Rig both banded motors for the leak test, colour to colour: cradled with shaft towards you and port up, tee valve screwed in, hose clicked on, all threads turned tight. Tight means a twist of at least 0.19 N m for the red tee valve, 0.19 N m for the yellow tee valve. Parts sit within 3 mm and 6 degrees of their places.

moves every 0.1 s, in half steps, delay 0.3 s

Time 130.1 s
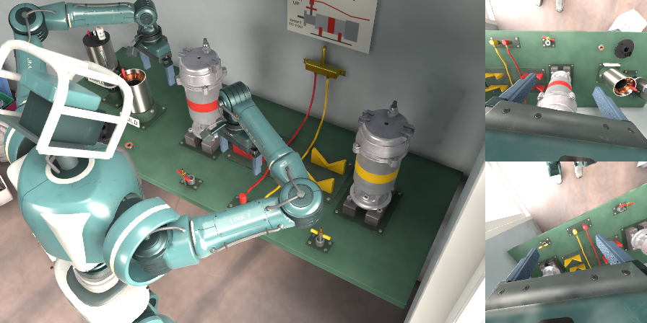C548 R486737463500600500430500571110e518697397 L424731549501600500430501571110e352668527

hold
R502500499502504505500 L499504498502500495500
R504502500506508513500 L497508497505502487500
R508504503512518527500 L490516498508502474500
R511504506518528542500 L485524496513504459500
R514504507521534552500 L485528491515506450500
R515502509522538556500 L490530487517506449500
R517500510520540557500 L496530486516508452500
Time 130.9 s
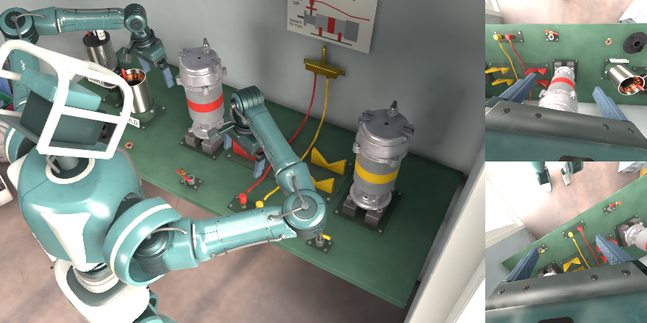C548 R488737464484598508439484577110e520700392 L422734548516599505431507572110e344670527

R519500509519540559500 L500528485515508454500
R514498507515528544500 L501520488512506468500
R507498501506512519500 L500508496505502487500
Le496494495
Le501476497
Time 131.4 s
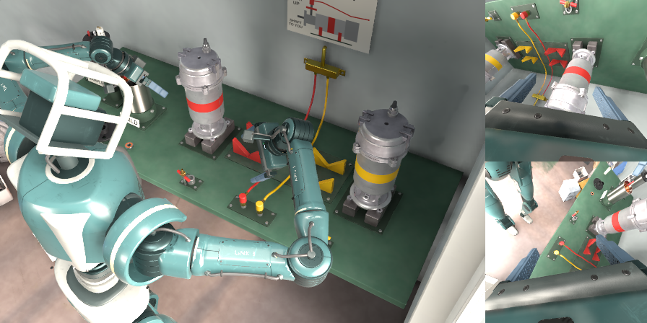C548 R493738466446574539488447584110e520713373 L421742545558580516444525579110e316698524

Re500492500 L498498501500500500500e500474496
L500500500e500468496
L500500500e502460495
R500502500 Le508448492
Le509442490
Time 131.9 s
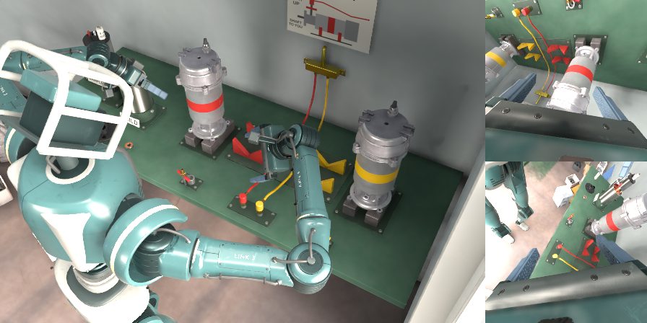C548 R493737466443571542493446584110e520715370 L421742544561577516445526580110e313699522

R500500500500500500472 L500500500500500500472e512438488
R503498503505510515500 L501506497505502491500e499472487
R513498505511528541500 L507516490511506475500e475520487
R520496506514538557500 L515522480516510467500
R523494507515540559500 L520522476516510467500
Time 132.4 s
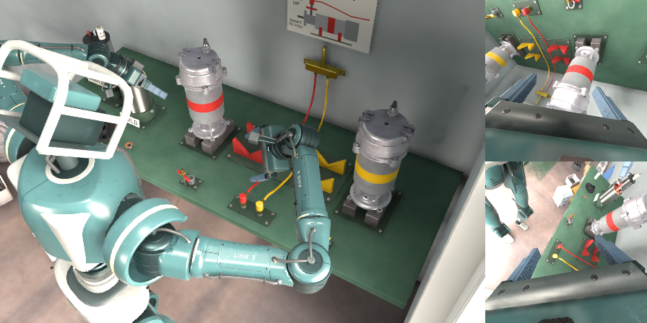C548 R493737466443570542494445583101e520714370 L421742544562577517446526580104e316685519

R527494508516542561500 L525524472515510469500
R528492505514540562500 L529522472517512473500
R528492503514538562500 L535520470519512479500
R531492502514540562500 L540520467519512483500
R534494498512540562500 L546516465520512485500
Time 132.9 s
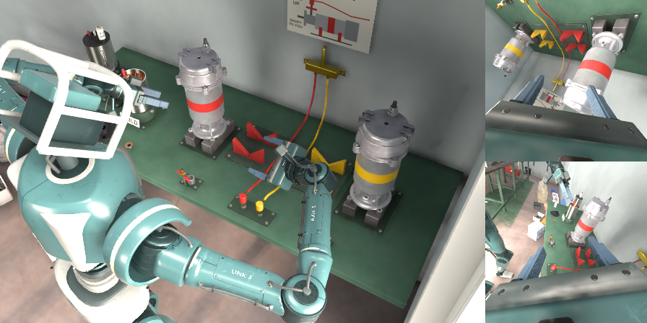C548 R500736468437528572553447567082e515722356 L426748538583553520461528588082e310694518

R533492496512538562500 L549514461520510487500
R535492491512538562500 L556514458522510490500
R538494488512536562500 L561512454524512496500
R541496484513536564500e467534471 L566508447528512499500
R543496479512536567500 L572506440529510502500
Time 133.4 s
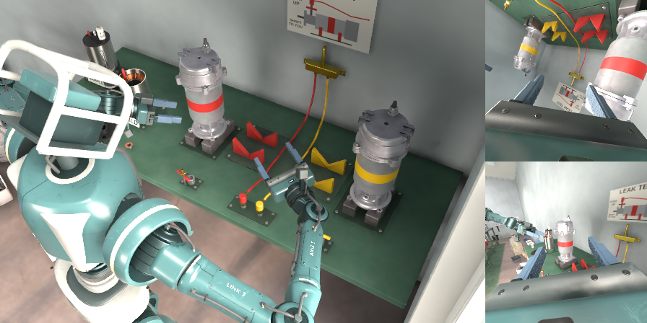C548 R509734467465487593593487533082e509730345 L439752528592536518475516595082e313716522

R545496474511534565500 L577504436531510506500
R546498467511532565500 L582502429536510506500
R546502460511530561500e411596482 L583498425539510509500
R544502455510526557500e383622503 L582496418541508513500
R543504448508522553500 L579494417543506514500
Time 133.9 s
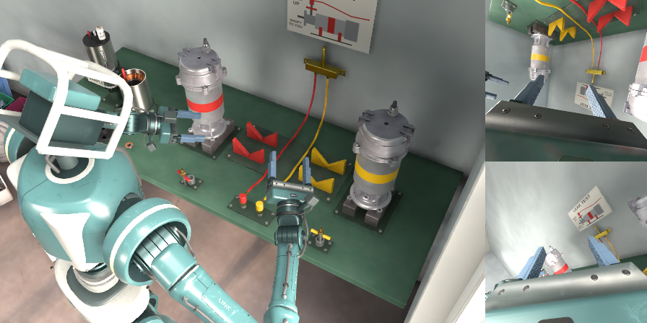C548 R520733461512469594590543503082e498741337 L458754512593532518486488598082e333743525

R541506445508518549500 L577490416545504513500
R538512442507514545500 L576490414549502511500e648514464
R536514443506508543500 L572490414551502511500
R532516443507504541500 L568488411553500512500
R528520440505502537500 L567488408555498511500
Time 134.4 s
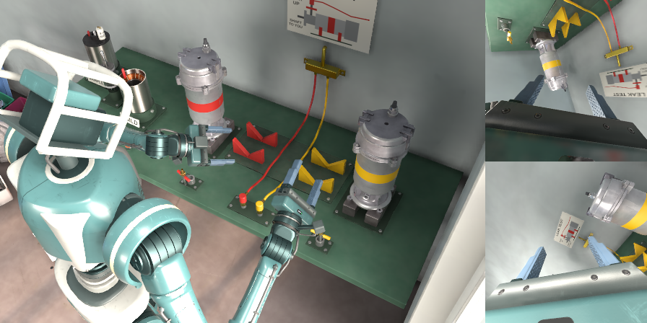C548 R531735448545477586556583493082e469769340 L481752489591533526495447585082e371759521

R525524437504498535500 L565488404558496507500e624472424
R522528436504492533500e495458443 L562488403561494506500e614462415
R520530437503490531500e486472463 L559488404561494506500e597462407
R517530438502488530500e479490483 L552490410558494503500e578466405
R511524449503488523500e484500494 L540492426548494501500e559464420
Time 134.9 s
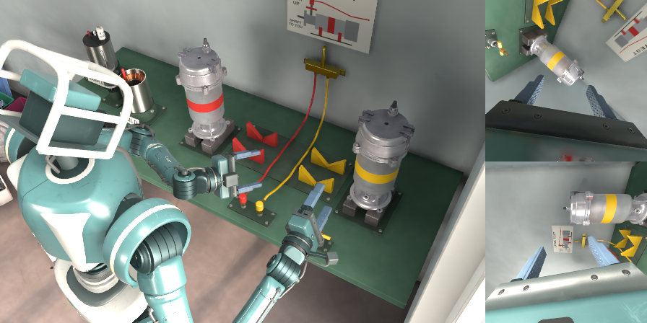C548 R539741430552492585522598496082e459769335 L499750464587522544500411545082e408755504

R506516464502492514500e490500498 L528494449535496500500e543462444
R505510481501496508500e496500500 L515496474520498500500e525470472
L505498491
hold
hold
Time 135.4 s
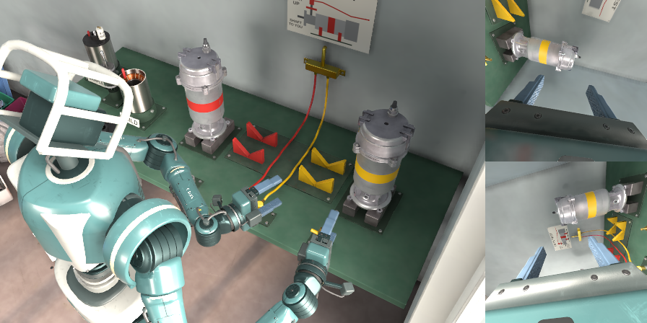C548 R543747416545500589501600500082e455765329 L511747445584500555500400501082e428745482

L500502500
R500508500e502510499 L500510500e500510500
R500524500e502524499 L500524500e500524500
R500538500e500538500 L501538502e500536500
R500548500e497546503 L501548502e499544498
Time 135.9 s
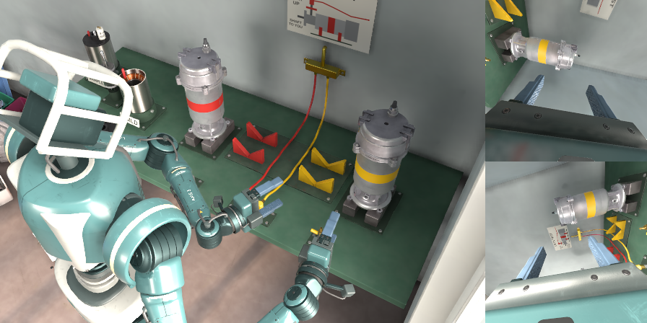C548 R543748416545500589500600500082e455765330 L511748444584500555500400500082e429743480

R500554500e496548506 L500554500e497548499
R500548500e499544503 L500548500e499544498
R500542500e501542502 L500542500e500540500
R500540500e500540500 L500540500e500540500
R500540500e502540499 L500540500e500542500
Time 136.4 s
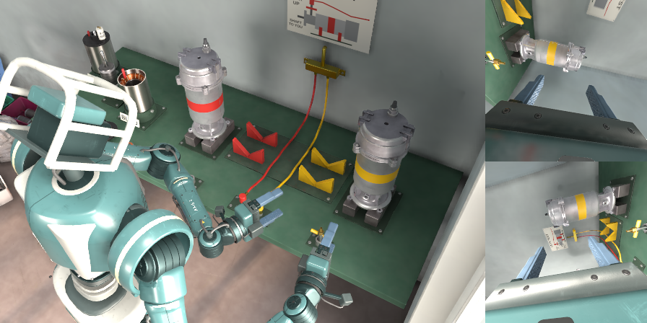C548 R543760416545500589500600500082e454776330 L511760444584500555500400500082e429754480

R500540500e502540499 L500538500e500542500
R500536500e504540498 L500536500e500540500
R500528500e506534493 L500528500e503536501
R500514500e506518493 L500514500
Re504504498
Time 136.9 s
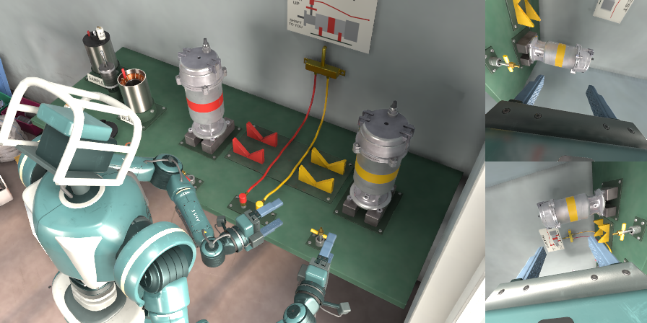C548 R543771416545500589500600500082e454787330 L511771444584500555500400500082e429765480

hold
hold
hold
hold
B505497503
B515491508
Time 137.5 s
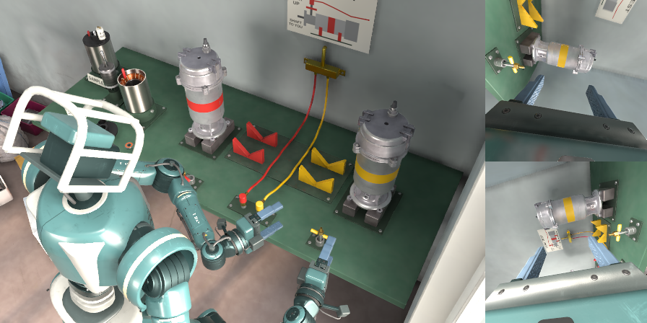C548 R543774416545500589500600500082e455792329 L511774444584500555500400500082e429770481

B527484514
B538477519
B545473524
B549471526
B551470527
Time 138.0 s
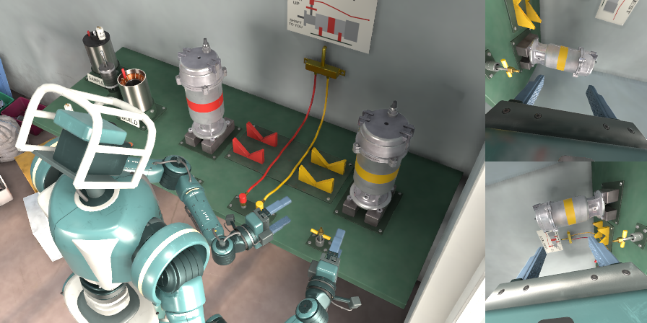C548 R549774421543500590500600500082e464792333 L517774449582500557500400500082e435770483

B549472526
B543475523
B534480518
B524486513
B512493506
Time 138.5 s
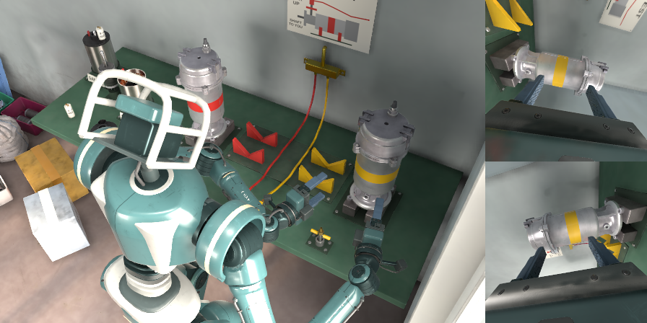C548 R581774447533500594500600500082e501792348 L546774471576500565500400500082e458770495

hold
hold
hold
hold
hold
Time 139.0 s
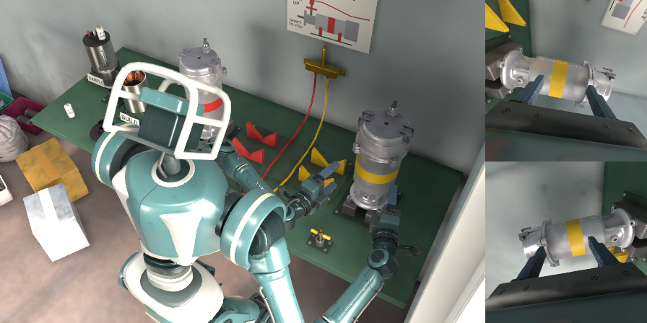C548 R589774456530500595500600500082e517792356 L554774479574500568500400500082e467770501

hold
R507500510 L507500510
R517500523 L515500524
R531502541 L526500545
R541504554 L536498558
R545504563e568492536 L541498565
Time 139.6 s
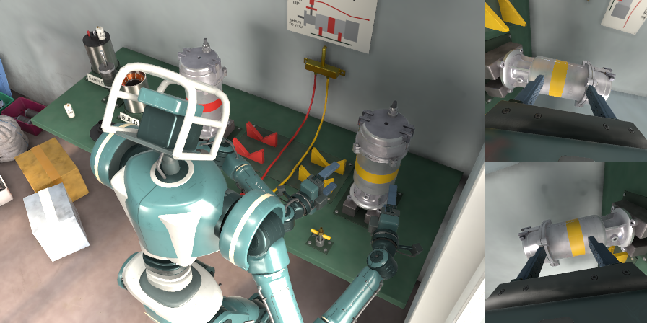C548 R589774457530500595500600500082e517792356 L554774479574500567500400500082e467770501

R544502560 L538500562
R534502544 L526498543
R521502528 L515500524
R510500513 L507500512
hold
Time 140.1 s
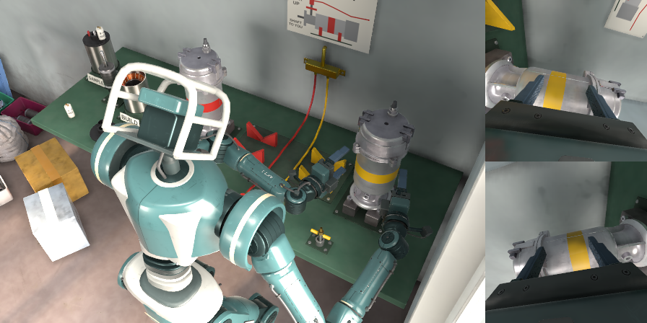C548 R600775471530500595500600500082e533791365 L563773494574500568500400500082e466767506

hold
hold
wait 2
R497500499
hold
hold
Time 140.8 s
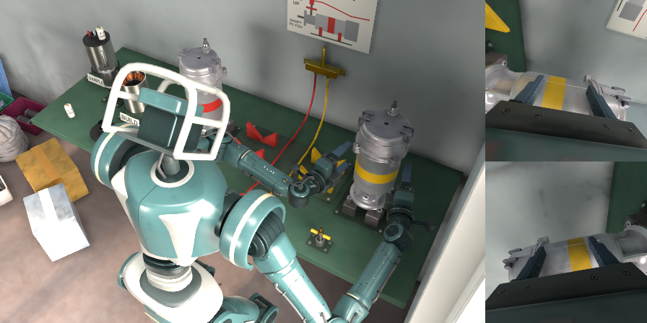C548 R603775475530500595500600500082e536791369 L565773498574500568500400500082e466767507

hold
R506500513500498500500 L508500509500504500500
R513500525500492500500 L518498521500508500500
R519500540500488500500 L529500536500514500500e493482525
R522502551498484501500 L535500541500518500500
R521502554498480501500 L540500541500522500500
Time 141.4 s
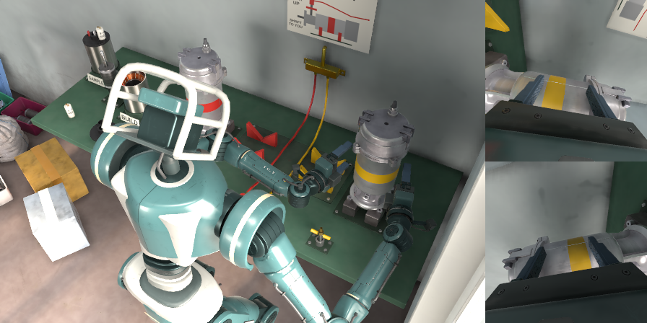C548 R603775476529500596500600500082e537791369 L566773498575500567500400500082e465767507

R514500553500476500500 L543500534500524500500
R506498550500474500500 L544498525500526500500
R500498544500474500500 L542496516500526500500
R492494532500482500500 L532494508501518502500
R485492520500492500500 L523492497501510502500
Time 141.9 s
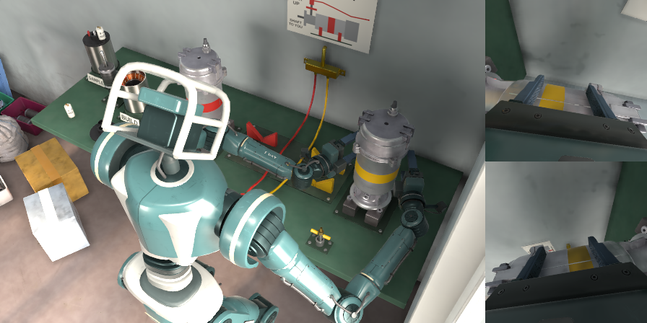C548 R608775489512500599500600500082e546791386 L576773509585500553500400500082e463762514

R481494512 L520494487500506500500
R479498511e500500491 L520498485
R479498511498498501500e500500491 L520500480
R473498514e497502499 L518500477
Re496504502 L515500474
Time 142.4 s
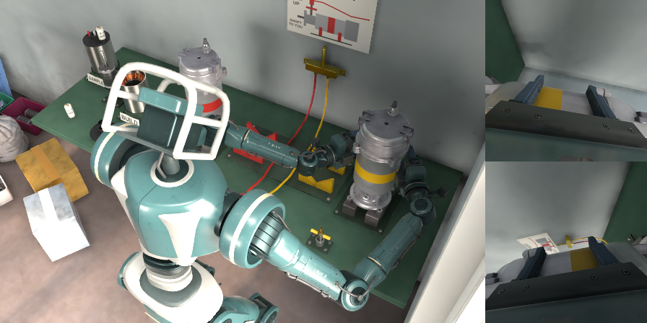C548 R606773497498500600500600500082e551789394 L584771510592500540500400500082e464759514

L514498472
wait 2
R471494515 L513494470
R470490515 L515490469
R470480515 L515480469
R468468516 L513468470
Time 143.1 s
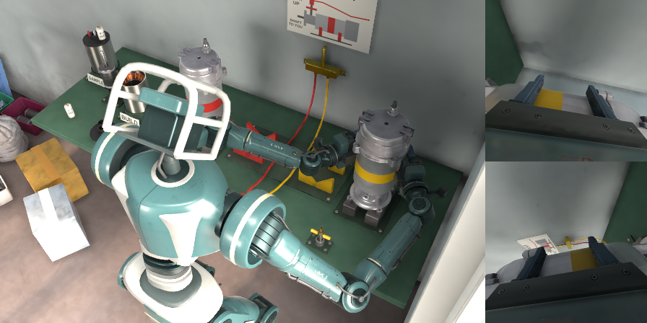C548 R606773497500500600500600500082e551789393 L586772511591499541499400501082e465760513

R470452515 L513452470501502502500
R471434515501496502500 L516436471499500503500e520462487
R470418515497496503500 L514420472495500502500e522450490
R463416516493496505500 L510418474491500504500
R458430523489496509500e536450488 L505430481486500508500
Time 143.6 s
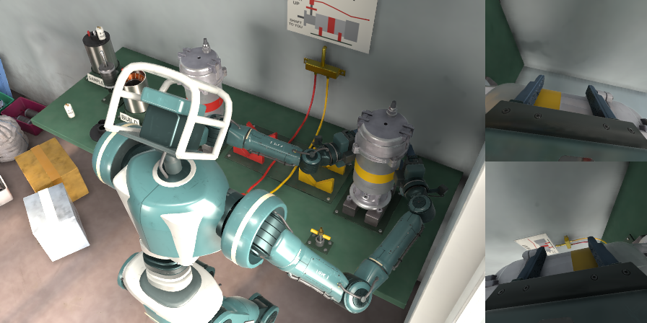C548 R606773498499502600500600498080e552789392 L586771511592501540500400501081e464759514

R451444532484496514500 L498444490481500511500
R438466542477496517500 L487466499473500514500
R429482548473496518500 L478480505468500516500
R428494549472496521500 L476492506466500517500
R494494496500500500500 L494494496500500500500
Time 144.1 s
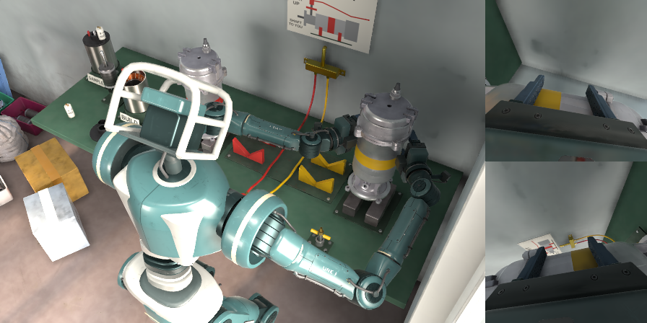C548 R605761500499511599493599489080e559779390 L585759514591510539507401509081e463750520

R497488488505500498500 L498490490
R503480492498504501500
hold
hold
R491466495
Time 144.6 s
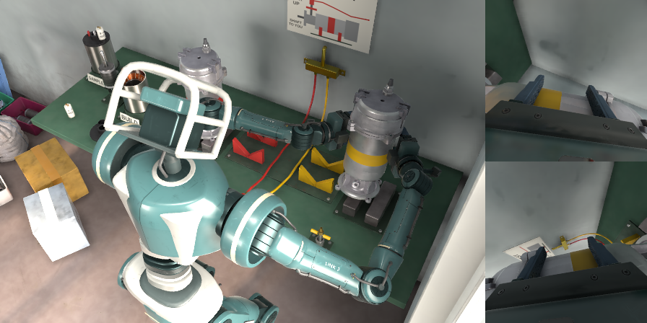C548 R601766505499522598489597478080e561775390 L580764518591518537512402516082e459751524

hold
hold
hold
R490462498 L498468490494498501500
R487456501503500501500 L501464488492498501500
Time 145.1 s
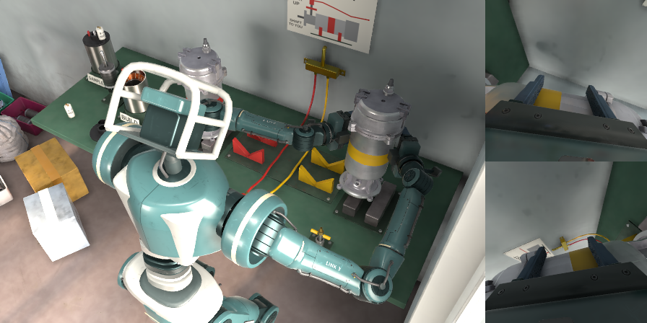C548 R601766505499522597488597478080e562775391 L581763518591516538511402515081e459751524

R483450505504498500500 L504460485491498500500
R477448508506496499500 L507458482489496500500
R474448509509496500500 L509460476487498501500
R470450511 L512462473
R470456511 L511466471
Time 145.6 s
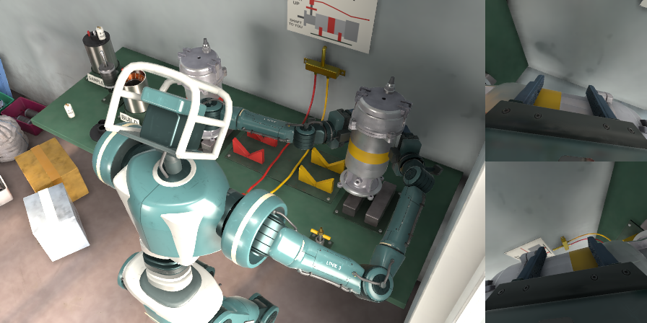C548 R602763506498522597488597478080e562774391 L581761519591516539511402515081e460751524

L510470472
hold
hold
R467466514503498503500 L506474473488498503500
R462468519501498506500 L503476477485498505500
R458470523497498508500 L499480483481500506500
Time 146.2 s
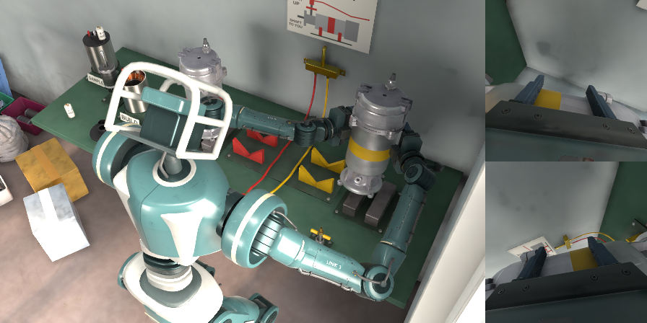C548 R601761506498521598489597479080e562774392 L581759519590517539511402516082e460749524

R452474525493500510500 L494484485477500508500
R446478530488500512500 L486488489472500510500
R442482532487498515500 L482490493471498513500
R440486533485500515500 L480494494469498514500e495476509
R438492534483500516500 L478498494467498514500
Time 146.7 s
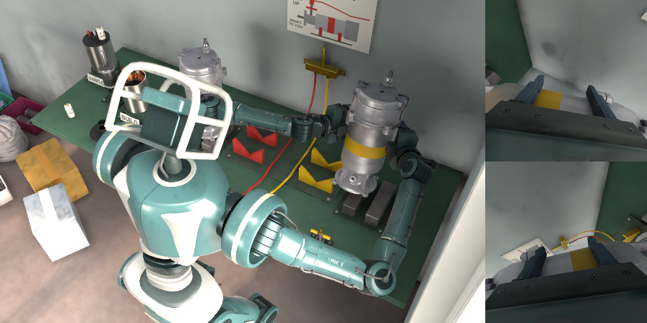C548 R598763509496529596483594471080e564772393 L578761522589526537517405525082e458749526

R438494534483500516500 L478500494466498513500
R440494533483500516500 L479500492466498513500
R442498532484500518500 L480502489466498513500
R441498530484498518500 L482502488466498513500
R441500530486500517500 L481504486468498512500
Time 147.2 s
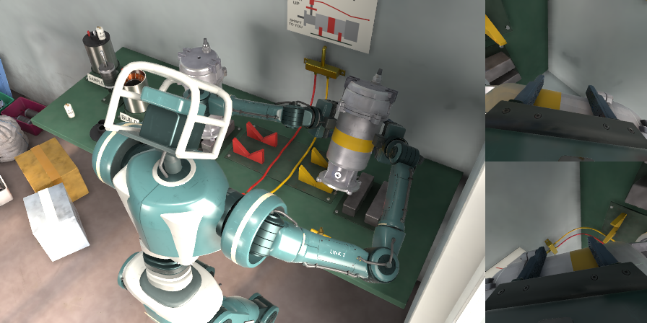C548 R589770515492549587471582451080e566768400 L569769528584545529530416545082e451747533

R440502528486500517500 L483504486468496512500
R441506526484500518500 L484508483468496512500
R441504526484500518500 L486508482467498510500
R441506526485498520500 L488508481467498510500
R443506525485498520500 L489508481469496509500
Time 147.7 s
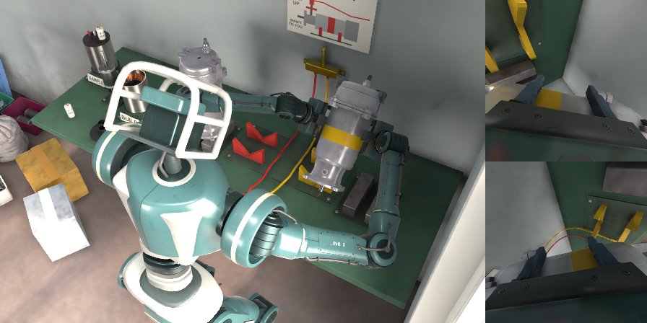C548 R581780520484565574460564435081e567767409 L561779532575564517542434562082e445749536

R444510522485498520500 L490508478469496509500
R444510522484500518500 L491508475471496508500
R445512520484500518500 L495508474471496508500
R447512519484502518500 L498508470469498509500
R449514518484502518500 L500508470469496509500
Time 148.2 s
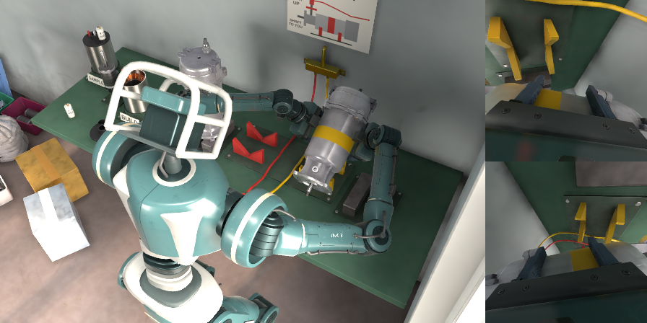C548 R575790522474576560453544424081e565768419 L554790535566575502549455575081e442753537

R449514518484500518500 L503506466471496508500
R451512517484500518500 L505506467473496508500e521502484
R451508517486500517500 L507504466475496507500
R453502518489500514500 L512498467478496505500
R458494518494500511500 L516490467484496503500
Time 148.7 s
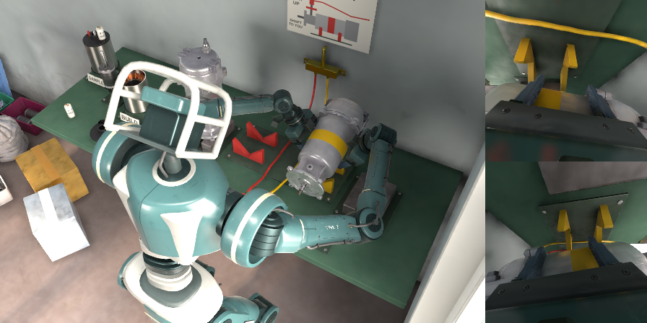C548 R568804522462583540447515417082e562768429 L547805535552583481554485583081e443759535

R460484519500500509500 L521480467488496499500
R461478521503500507500 L522474466492496497500
hold
R465466524
L527462471497498493500
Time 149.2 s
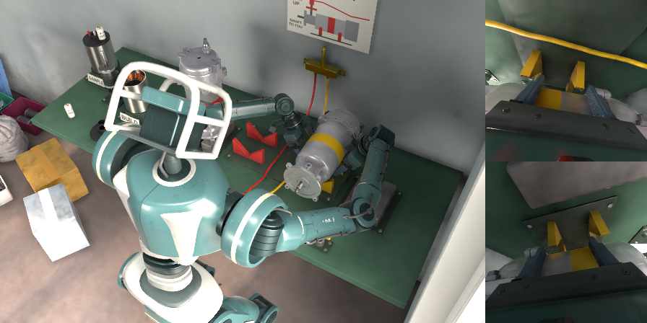C548 R566812521454585527446497416082e559768436 L545813533545584470554502584081e446762532

hold
hold
hold
R469474524513500501500 L530470469499496494500
R472482525 L534478472500496491500
